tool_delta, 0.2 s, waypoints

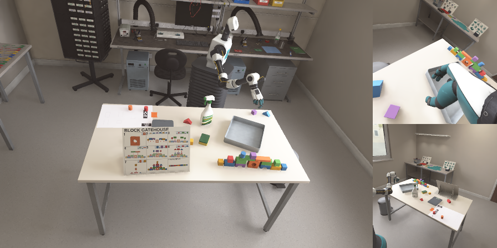R 689 1083 1633, 16 98 7, 35 1 -94, 51, tips 15 14 125, 24 80 126, 7 80 125, -10 40 66, -21 39 60. Base. Camera 1256, 6 63 77, 100 -10 0

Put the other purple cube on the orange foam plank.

R517472538501507494501t499500500i500501500m500500500r500500500l500500500 B499500500
